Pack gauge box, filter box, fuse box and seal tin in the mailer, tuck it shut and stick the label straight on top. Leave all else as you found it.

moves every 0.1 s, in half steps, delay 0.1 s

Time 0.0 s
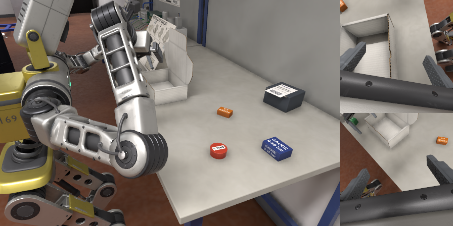C531 R479562430520565573598493480110e486577341 L466608516536566435408538488110e384609553

hold
R500496500 L500496500
R500484500e500484500 L500484500e500484500
R500468500e500468500 L500468500e500466500
R500456500e501456502 L500456500e500458500
R500448500e503452505 L500448500e506454501
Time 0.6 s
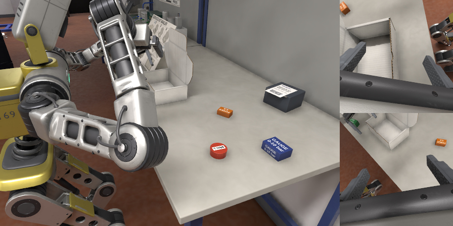C531 R479557429520565573598493480110e486573341 L466603516536566435408538488110e384606553

R500452500e501454502 L500452500e503456500
R500458500e500458500 L500458500e500458500
R500460500e499460498 L500460500e500460500
R500460500e500460500 L500460500e500460500
R500460500e500460500 L500460500e500460500
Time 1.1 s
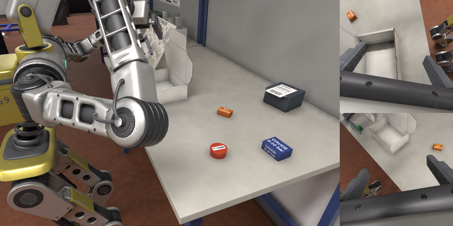C531 R479544429520565573598493480110e487561342 L466590516536566435408538488110e385594553

R500464500e499462498 L500462500e497460500
R500474500e497468492 L500474500e494464499
R500488500 L500488500e494480499
L500498500
hold
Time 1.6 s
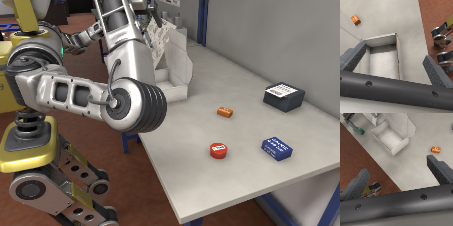C531 R479537429520565573598493480110e486552341 L466583516536566435408538488110e384584553

hold
hold
R517510496498504501495 L493494493499492506500
R539524492498510501500 L483486483499484513500
R566542485498518504500 L472474471499474520500
R587556480496524505500 L462466461500464527500
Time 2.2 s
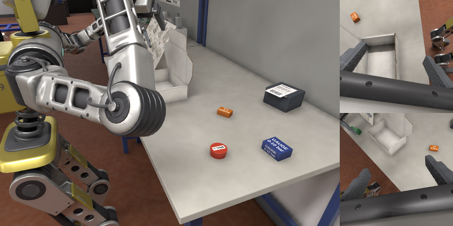C531 R483540429522566572597493476105e485554339 L464582514537568437408534482110e383583554

R597562478496526505500 L453464455500460532500
R599564477496526505500 L450462454500460532500
R600564476495528506500 L449462455499460530500
R600564476495528506500 L451466459499460526500
R599564477496528505500 L464474469498468518500
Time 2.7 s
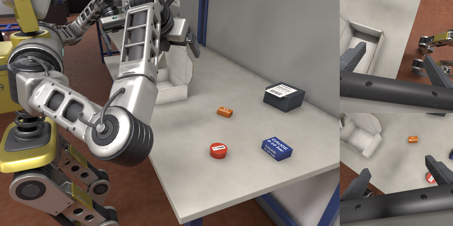C531 R510557423535570562589497454105e480562332 L452572502538579451415509448110e380572557

R599564477496528505500 L476482480498478514500
R601564477496528505500 L490490490
R601566477496528505500 L498498497
R599564477496530505500 L500500500500500500500
R599564477495530506500 L500500500
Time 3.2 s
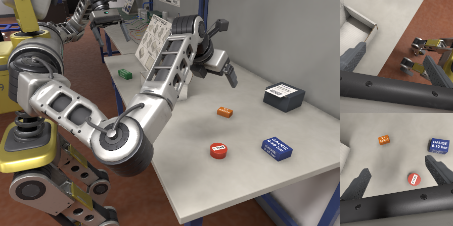C531 R537575417545575549574500432105e481568334 L446568497538582457425500434110e382568557

R599562477495528506500
R599564477496528505500
R599564477496528505500
R597564478496528505500
R588562482497524502500
